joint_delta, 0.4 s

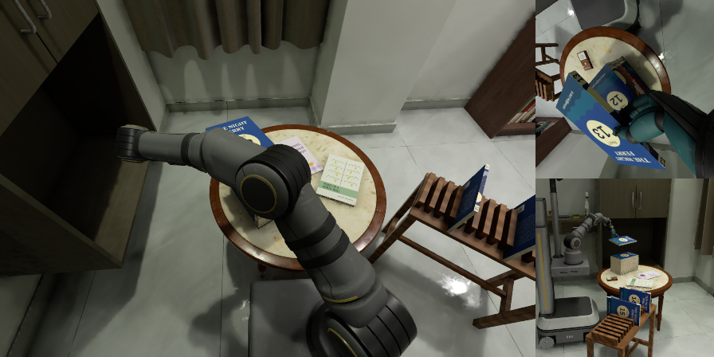R joints -35 49 29 65 -63 100 -55, 461 240 751, 51 -86 -7, -4 6 -100, 6, tips 12 30 104, 20 48 105, 6 48 105. Torso joints 267. Base. Camera 14 156 1231, 60 -3 -80, -5 -100 0

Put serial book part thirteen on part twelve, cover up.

R501561478540492433574494t501521491i498491497m499491496
